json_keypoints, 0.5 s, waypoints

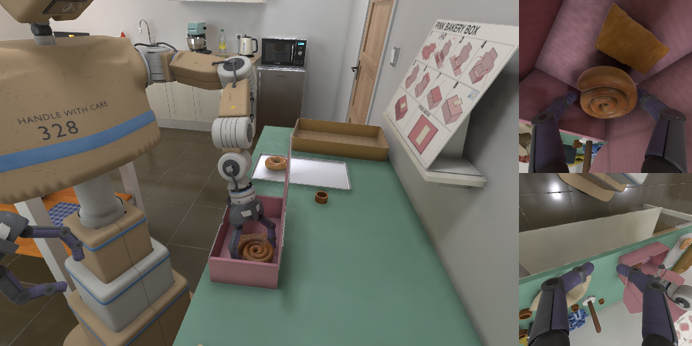R 358 -209 190, 13 50 -85, -32 84 44, 33, tips 0 -26 146, 0 24 146. L 517 117 44, 33 -9 -94, 28 96 1, 88, tips 0 54 146, 0 -51 147. Base. Camera 789 -284 573, -48 71 -52, 82 57 2
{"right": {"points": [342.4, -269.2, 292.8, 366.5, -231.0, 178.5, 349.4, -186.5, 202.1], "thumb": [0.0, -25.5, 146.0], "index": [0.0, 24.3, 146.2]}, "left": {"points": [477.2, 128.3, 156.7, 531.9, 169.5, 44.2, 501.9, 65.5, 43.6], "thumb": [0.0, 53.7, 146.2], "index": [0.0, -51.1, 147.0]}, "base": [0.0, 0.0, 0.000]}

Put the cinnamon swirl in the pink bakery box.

{"right": {"points": [342.3, -268.9, 293.0, 366.3, -230.9, 178.6, 349.1, -186.2, 202.2], "thumb": [0.0, -25.0, 145.6], "index": [0.0, 24.7, 146.1]}, "left": {"points": [476.1, 130.6, 135.0, 529.2, 164.6, 22.6, 503.3, 74.7, 22.2], "thumb": [0.0, 45.2, 146.4], "index": [0.0, -38.4, 146.9]}}
